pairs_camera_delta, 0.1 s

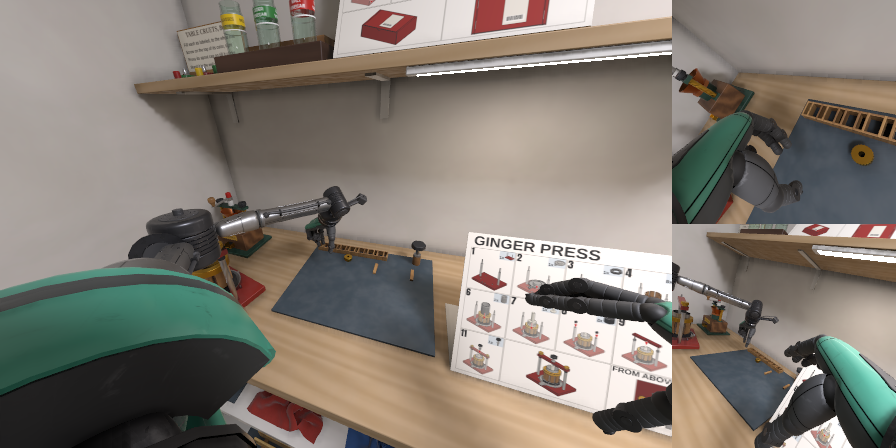R 257 141 245, -44 49 76, -15 -87 47, 96, tips 15 -12 123, 21 106 124, 4 106 125, -13 107 122, -28 104 102. L -35 72 749, 6 88 48, 58 36 -73, 42, tips 15 -18 124, 23 -75 125, 6 -75 125, -10 -40 66, -22 -39 60. Base. Head 46 26. Camera 527, -5 -87 -48

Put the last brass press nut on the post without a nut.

R: position x=+0 y=+0 z=+0 rotation rx=+0.0 ry=-0.1 rz=+0.0 | L: position x=+36 y=+7 z=+24 rotation rx=-0.2 ry=-8.0 rz=-4.2 grip=-1 thumb thumb_x=+0 thumb_y=+0 thumb_z=+0 index index_x=+1 index_y=+0 index_z=+0 ring ring_x=+0 ring_y=+0 ring_z=+0 little little_x=+0 little_y=+0 little_z=+0 | head pan=-0.1 tilt=-0.1
